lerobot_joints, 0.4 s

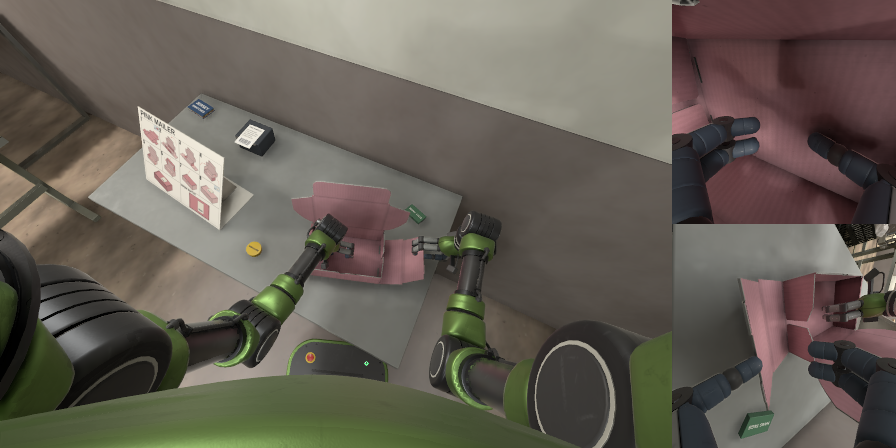R joints 16 1 90 3 -92 -103, 458 -227 110, 3 69 -72, 3 72 69, 44, tips 0 -30 129, 12 31 130, -12 31 131. L joints -24 6 72 -18 -79 -63, 472 25 17, 9 -41 -91, 8 91 -40, 46, tips 0 32 129, 12 -31 131, -12 -31 131. Torso joints 784. Base. Camera 92 3 971, 46 4 -89, 9 -100 0
{"right_j1.pos": 15.9, "right_j2.pos": 1.3, "right_j3.pos": 89.7, "right_j4.pos": 3.4, "right_j5.pos": -91.8, "right_j6.pos": -103.2, "right_grip.pos": 35, "right_thumb_x.pos": 0.0, "right_thumb_y.pos": -29.9, "right_thumb_z.pos": 129.0, "right_index_x.pos": 11.5, "right_index_y.pos": 31.0, "right_index_z.pos": 130.4, "right_middle_x.pos": -11.5, "right_middle_y.pos": 31.0, "right_middle_z.pos": 130.5, "left_j1.pos": -24.5, "left_j2.pos": 6.1, "left_j3.pos": 71.6, "left_j4.pos": -17.5, "left_j5.pos": -78.7, "left_j6.pos": -63.0, "left_grip.pos": 36, "left_thumb_x.pos": 0.0, "left_thumb_y.pos": 31.9, "left_thumb_z.pos": 129.4, "left_index_x.pos": 11.5, "left_index_y.pos": -31.1, "left_index_z.pos": 130.8, "left_middle_x.pos": -11.5, "left_middle_y.pos": -31.4, "left_middle_z.pos": 130.7, "t1.pos": 784.3, "forward.pos": 0.0, "left.pos": 0.0, "turn_left.pos": 0.0}

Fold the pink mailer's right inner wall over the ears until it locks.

{"right_j1.pos": 4.1, "right_j2.pos": -0.2, "right_j3.pos": 100.6, "right_j4.pos": 4.0, "right_j5.pos": -100.6, "right_j6.pos": -90.8, "right_grip.pos": 35, "right_thumb_x.pos": 0.0, "right_thumb_y.pos": -29.9, "right_thumb_z.pos": 130.0, "right_index_x.pos": 11.5, "right_index_y.pos": 31.0, "right_index_z.pos": 131.0, "right_middle_x.pos": -11.5, "right_middle_y.pos": 31.4, "right_middle_z.pos": 130.7, "left_j1.pos": -23.8, "left_j2.pos": 6.3, "left_j3.pos": 69.8, "left_j4.pos": -16.6, "left_j5.pos": -76.6, "left_j6.pos": -63.6, "left_grip.pos": 49, "left_thumb_x.pos": 0.0, "left_thumb_y.pos": 51.6, "left_thumb_z.pos": 134.4, "left_index_x.pos": 11.5, "left_index_y.pos": -30.8, "left_index_z.pos": 130.8, "left_middle_x.pos": -11.5, "left_middle_y.pos": -32.2, "left_middle_z.pos": 130.5, "t1.pos": 783.4, "forward.pos": 0.1, "left.pos": 0.0, "turn_left.pos": 0.0}
